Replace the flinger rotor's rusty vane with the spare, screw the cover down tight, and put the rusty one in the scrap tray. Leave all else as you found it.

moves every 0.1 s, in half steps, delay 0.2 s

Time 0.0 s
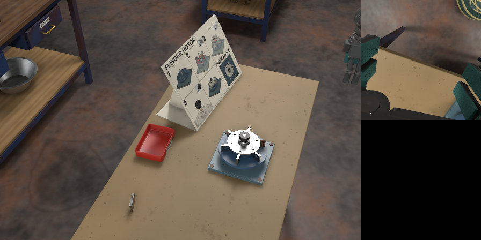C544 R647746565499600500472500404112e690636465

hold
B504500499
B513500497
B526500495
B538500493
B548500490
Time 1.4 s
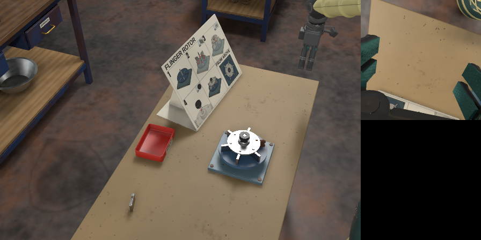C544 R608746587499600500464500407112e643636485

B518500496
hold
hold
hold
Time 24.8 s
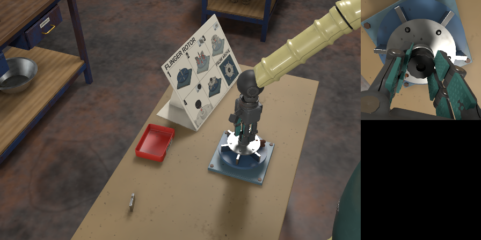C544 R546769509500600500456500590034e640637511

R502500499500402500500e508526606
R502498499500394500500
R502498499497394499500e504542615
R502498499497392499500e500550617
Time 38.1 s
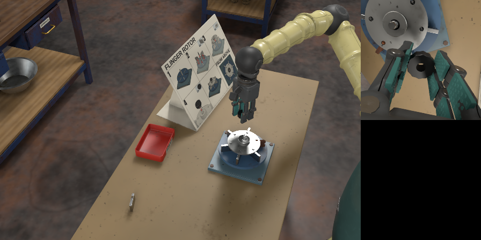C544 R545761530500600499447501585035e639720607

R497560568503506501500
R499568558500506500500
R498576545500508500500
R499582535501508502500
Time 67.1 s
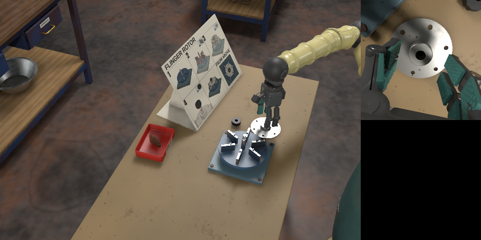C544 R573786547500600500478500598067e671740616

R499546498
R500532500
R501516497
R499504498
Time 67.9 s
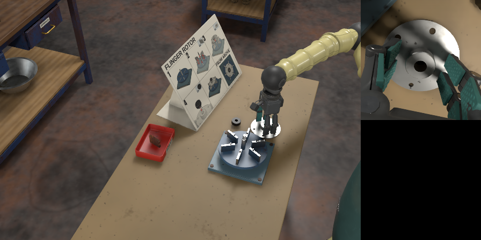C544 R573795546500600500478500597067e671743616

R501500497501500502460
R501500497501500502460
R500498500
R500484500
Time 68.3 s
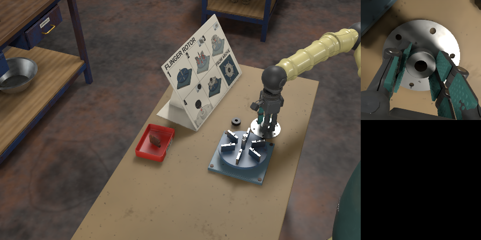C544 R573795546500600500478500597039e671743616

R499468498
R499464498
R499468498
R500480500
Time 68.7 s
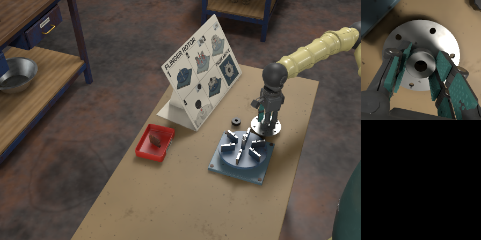C544 R573790546499600500478500597039e671741616

hold
hold
R497464495
R492428486e479478496
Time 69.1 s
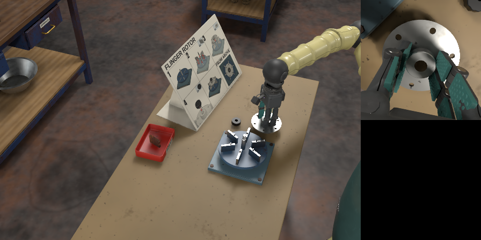C544 R573788547500600500478500597039e671740616

R478402466500502500500
R463398447
R447406427
R437424409
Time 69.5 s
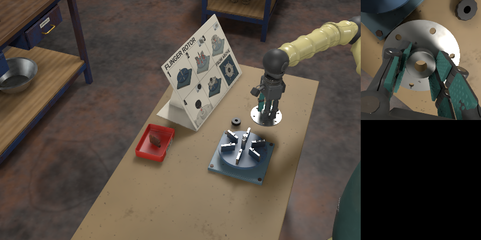C544 R569769540500600500479500598039e662731614

R429448400500502500500e382430459
R428470398e382444454
R433500407e394460455
R446524421498502501500e414478462
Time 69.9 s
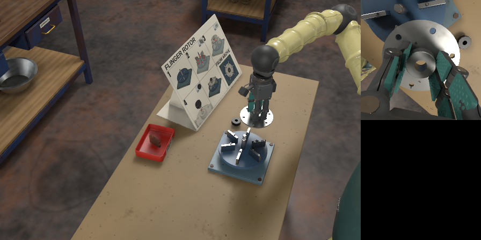C544 R554757520500600501480499598039e637715605

R469534453
R489534485
R500528500
R503522501
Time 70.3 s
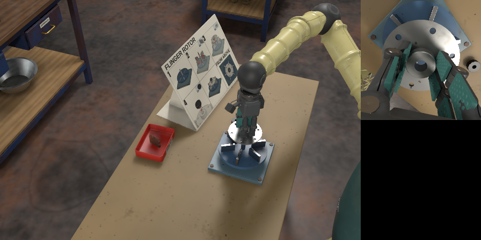C544 R546763509500600500481500598039e624712600

R500512500
hold
hold
hold
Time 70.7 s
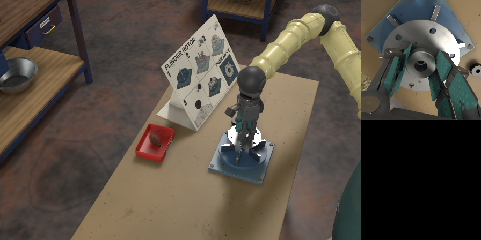C544 R546766509500600500480500598039e624714600

R499510498
R499522498
R499526498
R502522499
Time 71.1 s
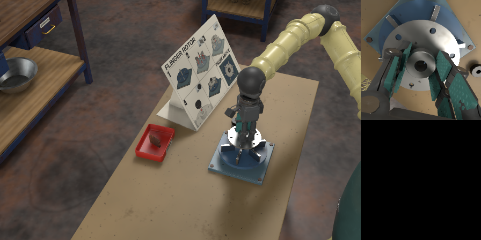C544 R546769509500600500480500598039e624714600

R502518499
R500516500e495512503
R499514498e495512503
R499512498
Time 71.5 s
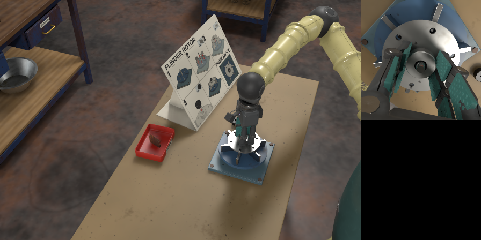C544 R546773509500600500480500598039e623716601

R502506499
hold
hold
R500502500
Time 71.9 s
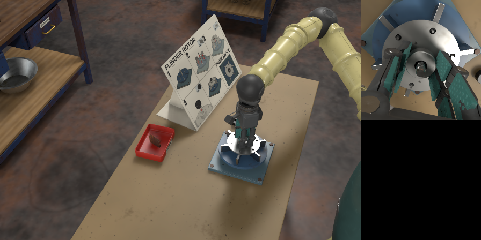C544 R546774509500600500480500598039e623717601

R500500500500500500521
hold
hold
hold
R499496498
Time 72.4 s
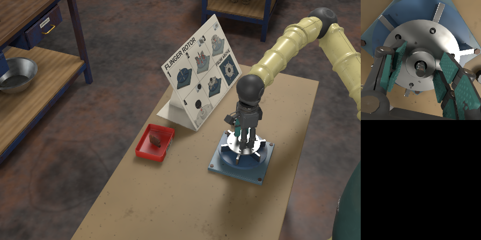C544 R546775509500600500480500598060e623717601

R499474498
R500448500
R501420506e512472493
R499412519e519476496
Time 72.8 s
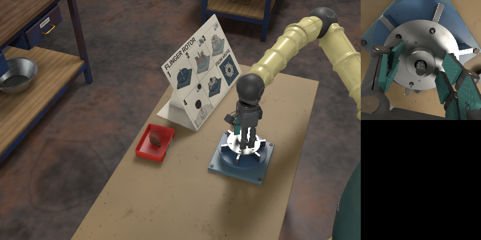C544 R546771509500600500480500598060e624714601

R496446558500498500500e537502513
R497494596502498499504e556532533
R496528615502498499500e558548538
R496542610
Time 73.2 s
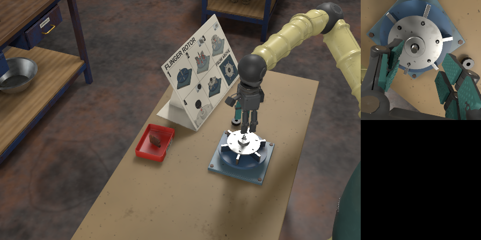C544 R546757517500600500480500598060e632715604

R496554601500498500497
R497564596500496500500
R497578584e539556524
R496584566502498499508
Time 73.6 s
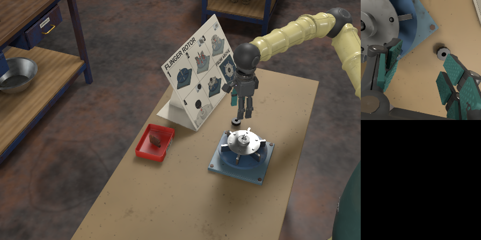C544 R545767541500600499478501598064e644726610

R498576538503498501500
R501560513
R503534501
R499510498
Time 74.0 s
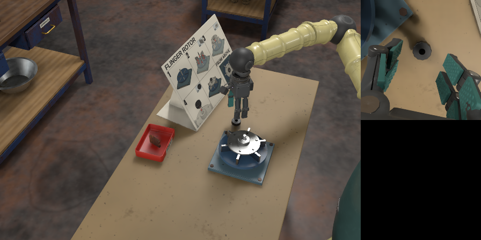C544 R545783553500600500476501597062e649734613

R499500498500498500500
hold
hold
hold
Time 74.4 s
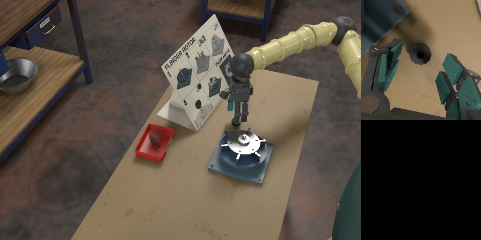C544 R545786553500600500476500597062e649734613

R501524497
R499548498
R499550498e495522503
R499536498
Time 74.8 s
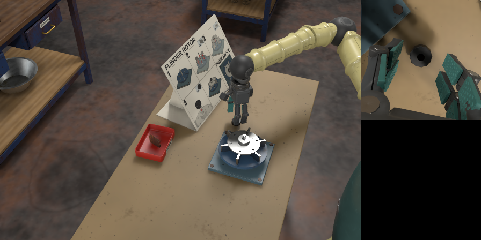C544 R545791553500600500476500597062e648736614

R501520497
hold
hold
hold
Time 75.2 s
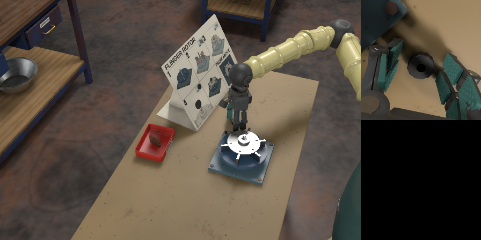C544 R545796553500600500475500597062e648738614

R500498500500500500460
R500498500500500500460
R500500500500500500460
R500500500500500500465
hold
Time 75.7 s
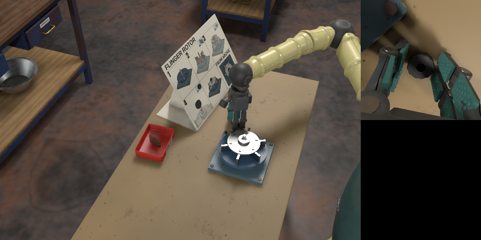C544 R545796553500600500475500597035e648738614

hold
R499492498
R499476498
R499464498
R501464497
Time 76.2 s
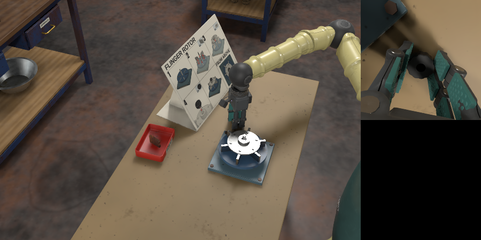C544 R544795553500600500475500597035e648737614

R501476497
R500488500
hold
hold
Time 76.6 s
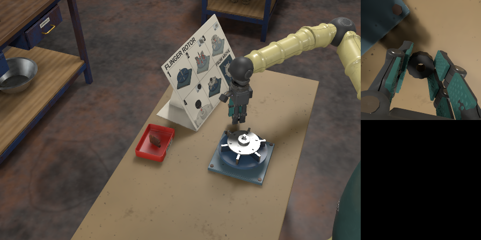C544 R545789553500600500475500597035e648735614

hold
R500468491500496500500
R500434479500490500500e490480494
R501418458502482499500e478470490
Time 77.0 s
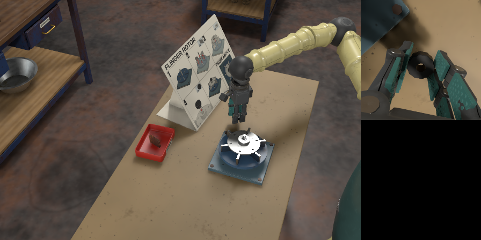C544 R544786553500600500474500597035e648734613

R502418439502478499500e468460484
R503426425500476500500e460456479
R503436413500474500500e455458477
R504448406499474498500e448458474
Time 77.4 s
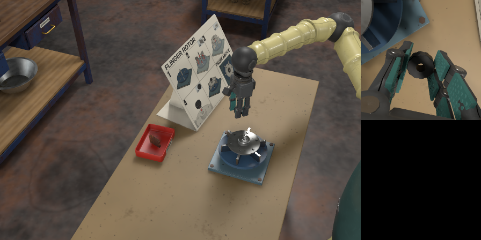C544 R545769541500600500460499592035e642726610

R502456402499474498500e445460472
R503468397498476501500e441464469
R504488399498478501500
R502516427499486498500
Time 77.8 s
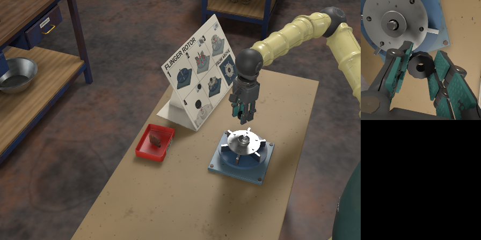C544 R546760519500600501443499582035e630717604

R501538461499494498500
R501532486
hold
hold
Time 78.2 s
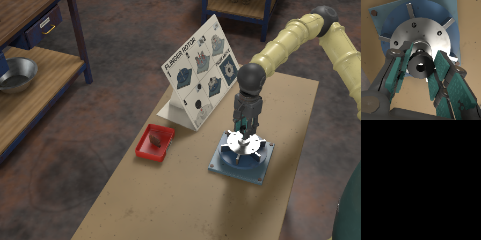C544 R546765509500600501437500578035e623715601

hold
R497508499
R497514499
R499514498
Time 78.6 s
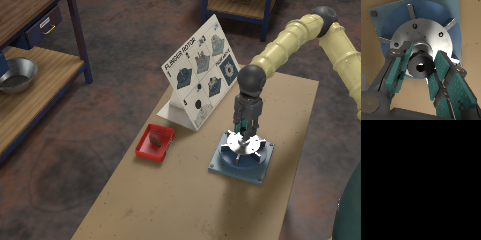C544 R546765509500600500437500578035e623716601

R499512498
R499514498
R500512500
R499508498
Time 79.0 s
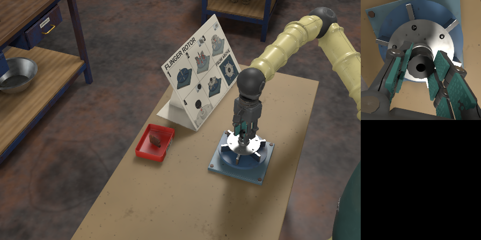C544 R546768509500600500437500578035e622717601

hold
hold
R499504498498546501500e504498500
R499506498498590501500
R499504498500606500500e510476494
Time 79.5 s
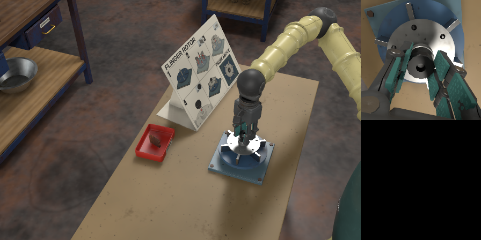C544 R546769509500600500441500581035e623716601

R499504498500608500500
R499504498500608500500e511472491
R499504498500608500500
R499504498500608500500e510470490
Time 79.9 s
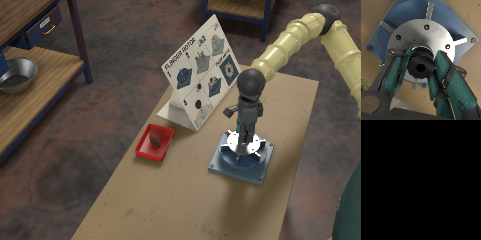C544 R546769509500600500516500599035e625710599

R499504498500608500500
R499504498500608500500e511468487
R499504498500608500500
R499504498500608500500e509466483
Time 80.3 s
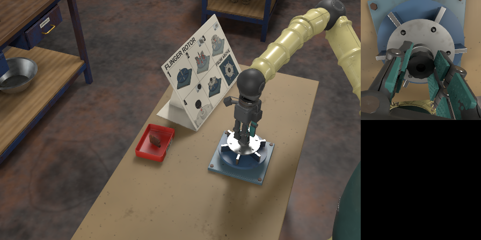C544 R546769509500600500582500557035e628703596

R499504498502610499500
R499504498500608500500e511462480
R499504498502608499500e509464479
R499504498502608499500
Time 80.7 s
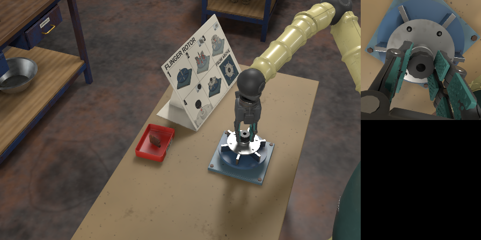C544 R546769509500600500598500480035e631695593

R498504497500608500500e510456473
R498504497500608500500
R499504498502608499500e509454467
R499504498502608499500
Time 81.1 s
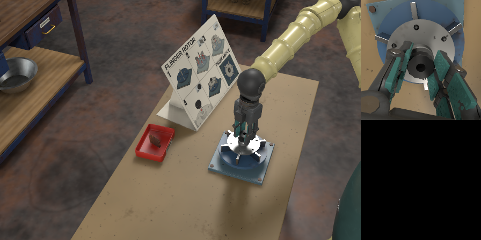C544 R546769509500600500553500415035e634685587

R499504498500608500500e512452461
R498504497500608500500
R498504497500608500500e510448453
R498504497500608500500
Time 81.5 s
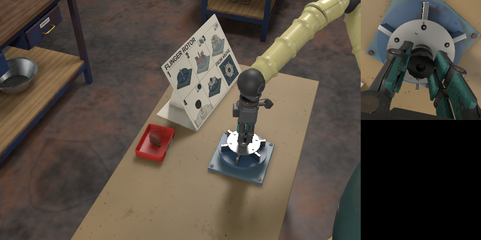C544 R546769509500600500475500403035e637675579

R499504498500608500500e510444441
R499504498500608500500e510444437
R501504497500608500500e511442430
R500504496502608499500e507442420
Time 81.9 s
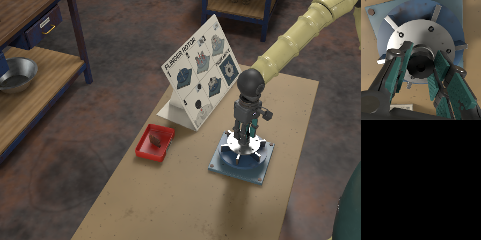C544 R546769509500600500413500451035e639663567

R500504496502608499500
R501504497500608500500e504444406
R501504497502608499500e502448402
R501504497502608499500
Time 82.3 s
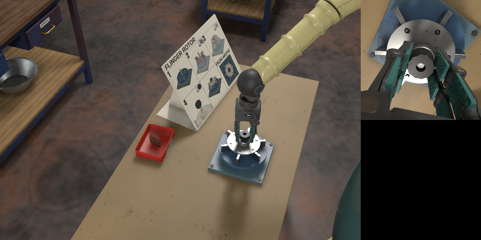C544 R546769509500600500404500530035e642650549

R501504497502600499500e496458396
R501504497502564499500
hold
hold
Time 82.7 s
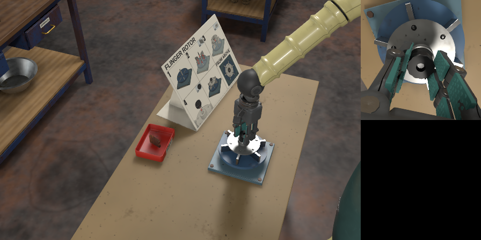C544 R546769509500600500450500587035e642642530

hold
R501504497499500498515
hold
hold
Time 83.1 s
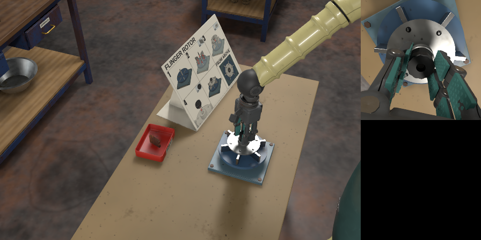C544 R546769509500600500454500589036e642642530

hold
R499500498500476500500
R499500498500432500500e500526564
R500500500500404500500e501542598
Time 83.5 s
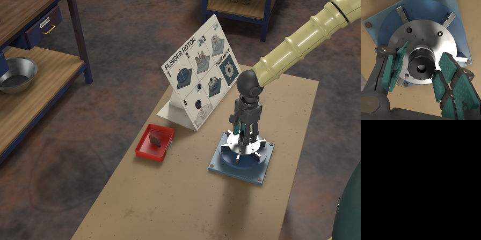C544 R546769508500600500452500588050e641643531

R501500502498394501500
R500500500498394501500e494552598
R499500498500394500500e491556593
R500502500500394500500
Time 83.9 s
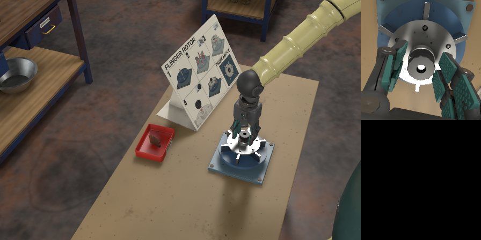C544 R546769508500600500406500534050e641653552

R501502502500394500500e487562579
R500500500500394500500
R500500500499394498500e485560566
R499500498499394498500
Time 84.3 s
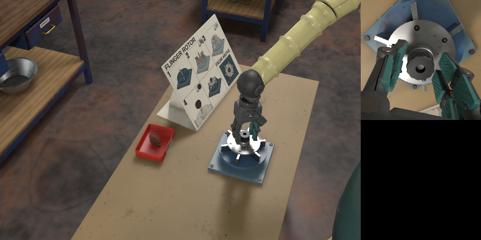C544 R546769509500600500410500456050e639665569

R499500498500394500500e484558553
R499500498500392500500
R500500500500392500500e485554543
R500500500499394498500
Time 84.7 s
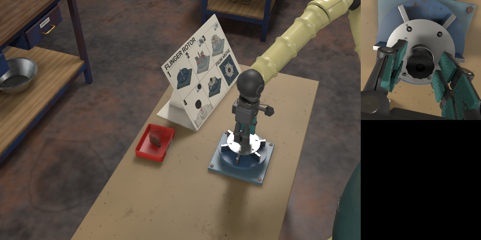C544 R546769508500600500470500405050e635678581

R500500500499394498500e486550536
R499500498500394500500
R499500498500394500500e486546529
R501500497500394500500
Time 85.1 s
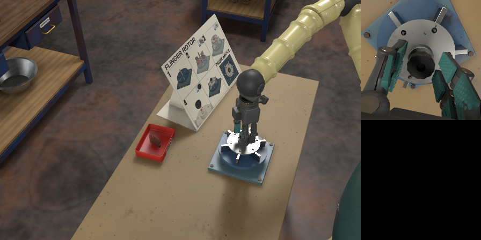C544 R546769509500600500548500412050e632688588

R500502500500394500500e487544526
R502500499499392498500
R499500498499392498500e487540521
R499500498500394500500
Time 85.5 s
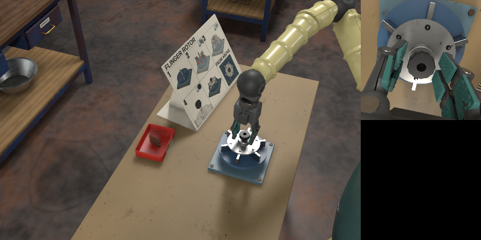C544 R546769509500600500597500474050e629697594

R500500500500394500500e489536518
R500500500500394500500
R500502500500394500500e489536513
R501500497499394498500
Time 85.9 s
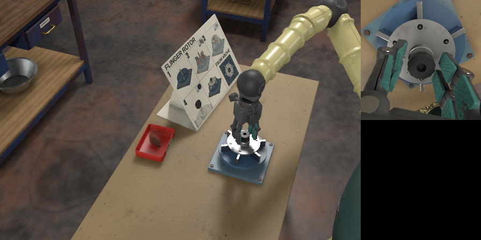C544 R546769509500600500585500552050e627705597

R500500500499392498500e488534511
R500500500500392500500
R500500500500394500500e488534511
R501498497500394500500
